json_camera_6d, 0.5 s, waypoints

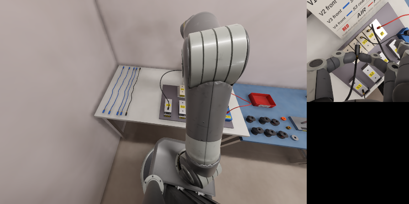R 280 -235 720, 36 41 84, 58 60 -55, 5, tips 0 -17 159, 30 94 176, 0 11 161, -30 94 177. Base. Head 13 57. Camera 1547, 0 -54 -84
{"arm": {"position": [0.280, -0.235, 0.720], "rotation": [0.728, -0.685, 0.025, 0.583, 0.601, -0.547], "gripper": 0.005, "thumb": [0.000, -0.017, 0.159], "index": [0.030, 0.094, 0.176], "middle": [0.000, 0.011, 0.161], "ring": [-0.030, 0.094, 0.177]}, "base": [0.000, 0.000, 0.000], "head": [0.220, 0.997]}

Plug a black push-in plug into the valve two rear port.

{"arm": {"position": [0.297, -0.214, 0.763], "rotation": [0.834, -0.471, 0.286, 0.544, 0.616, -0.570], "gripper": 0.000, "thumb": [0.000, 0.002, 0.146], "index": [0.030, 0.094, 0.177], "middle": [0.000, -0.018, 0.140], "ring": [-0.030, 0.094, 0.177]}, "base": [0.000, 0.000, -0.001], "head": [0.219, 0.997]}
